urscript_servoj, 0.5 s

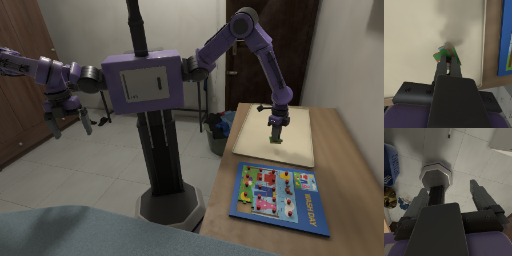R joints 155 63 42 127 86 104 -161, 382 -248 295, 0 0 -100, 0 -100 0, 94. L joints 145 29 -49 113 29 -30 -32, 279 571 78, 0 1 -100, 57 -82 -1, 11. Torso joints 752. Base. Camera 1068 89 649, -86 9 -50, 15 99 -7
servoj([2.7098, 1.0931, 0.7296, 2.2236, 1.4925, 1.8081, -2.8038]) # right
rq_move(0) # right
servoj([2.5364, 0.5055, -0.8569, 1.9660, 0.5126, -0.5178, -0.5611]) # left
rq_move(226) # left
set_torso([0.752])
set_base([0.000, 0.000, 0.0000])

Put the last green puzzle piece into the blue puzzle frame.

servoj([2.7101, 1.0943, 0.7296, 2.2243, 1.4928, 1.8080, -2.8038]) # right
servoj([2.3663, 0.2097, -0.5182, 1.9243, 0.6223, -0.5720, -0.2290]) # left
rq_move(255) # left
set_base([0.000, 0.000, 0.0003])
